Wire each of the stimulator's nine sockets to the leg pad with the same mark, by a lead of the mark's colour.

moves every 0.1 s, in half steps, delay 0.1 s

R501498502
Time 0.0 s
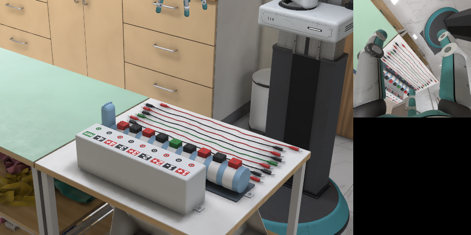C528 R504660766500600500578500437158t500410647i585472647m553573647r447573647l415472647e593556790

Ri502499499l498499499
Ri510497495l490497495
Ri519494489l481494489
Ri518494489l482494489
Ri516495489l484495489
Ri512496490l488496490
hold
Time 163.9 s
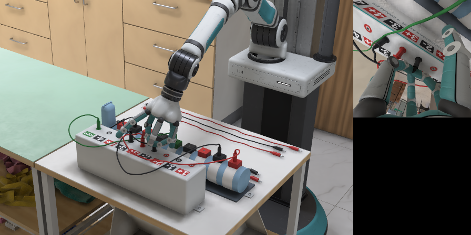C528 R482717616464591478548498412000t500493633i598468641m504504633r494505634l403468641e553630714

R501478504t500488500i515495489m507511500r495511499l485495489
R501480504t500488502m507511501l490497492
R499484503t500495501m503505501r498505501
R499486503t500499500m501501500r499501500
R499482503l499500499
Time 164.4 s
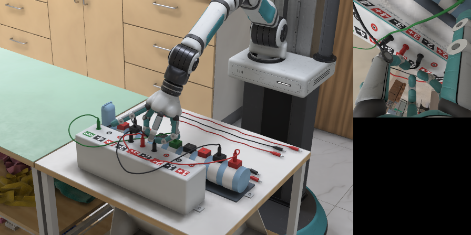C528 R482713616464591478548498412023t500480633i613463629m511516633r489515633l388464630e554629715

R499470503t500501500
R499458503t500502500m499499500r501499500
R499452503t500502499m499499499r501499499
R501450504t500506496i498501502m497496497r503496497l501500501
R511440509499504498500t500501500i500500499m499499500r500499500l499499498
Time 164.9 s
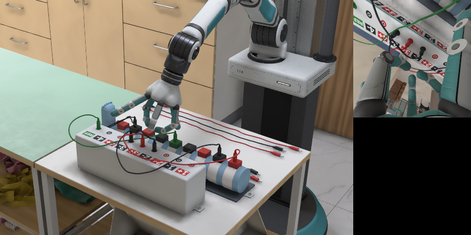C528 R482703616464591478548498412018t500483632i612464630m510514632r490514631l389464631e555626717

R529436519498510494500t500504498i498500501m498497498r502497498l501500500
R558456536498518487500t500498502i501499498m501501502r499501502l497499497
R584486550498526482500
R598512557499532481500l494498494
R605528562500536478500i501500500l496499496
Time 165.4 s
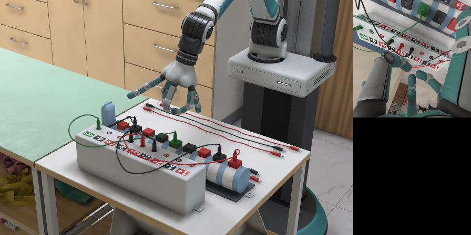C528 R500695626471594483529492405017t500483632i612463629m510513632r490513632l389464631e563615726

R607538563502538477500
R607542563503538479500l497499497
R603548560504536481500
R602552559504536481500
R600560558505536482500
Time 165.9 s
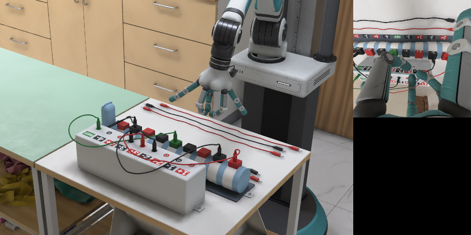C528 R530708642484598492493491401017t500483632i613463629m510514633r490513633l388464630e573607736

R598564557506534484500
R597566555506534484500
R597566558507534486500
R596566556507534486500
R595566554507532486500
